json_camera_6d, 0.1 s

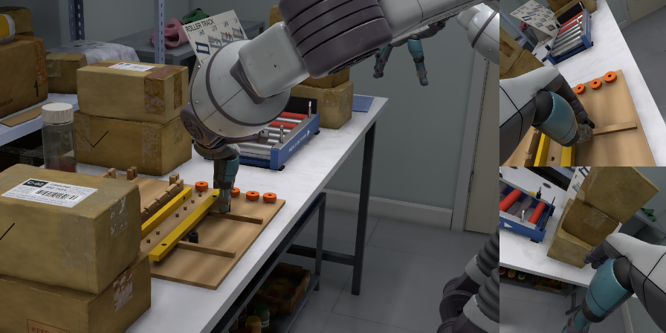R 434 -260 2068, -3 94 34, -80 -23 55, 119, tips 21 -14 152, 30 130 154, 6 130 155. L -52 70 1490, -3 93 38, -5 38 -93, 4, tips 21 -39 154, 24 -73 156, 8 -54 93. Base. Camera 617, 3 -94 -34
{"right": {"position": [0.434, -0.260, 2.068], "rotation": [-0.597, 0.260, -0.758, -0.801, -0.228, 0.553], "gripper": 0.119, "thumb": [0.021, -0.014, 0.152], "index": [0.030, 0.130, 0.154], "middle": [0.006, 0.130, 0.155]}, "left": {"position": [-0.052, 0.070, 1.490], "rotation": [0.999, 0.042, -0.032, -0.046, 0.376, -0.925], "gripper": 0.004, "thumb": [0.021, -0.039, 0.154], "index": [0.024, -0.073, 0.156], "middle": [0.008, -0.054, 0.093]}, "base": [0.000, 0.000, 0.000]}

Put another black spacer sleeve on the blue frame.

{"right": {"position": [0.434, -0.260, 2.068], "rotation": [-0.597, 0.260, -0.758, -0.801, -0.228, 0.553], "gripper": 0.119, "thumb": [0.021, -0.014, 0.152], "index": [0.030, 0.130, 0.154], "middle": [0.006, 0.130, 0.155]}, "left": {"position": [-0.052, 0.070, 1.490], "rotation": [0.999, 0.042, -0.032, -0.046, 0.377, -0.925], "gripper": 0.000, "thumb": [0.022, -0.050, 0.151], "index": [0.025, -0.066, 0.153], "middle": [0.008, -0.053, 0.089]}, "base": [0.000, 0.000, 0.000]}
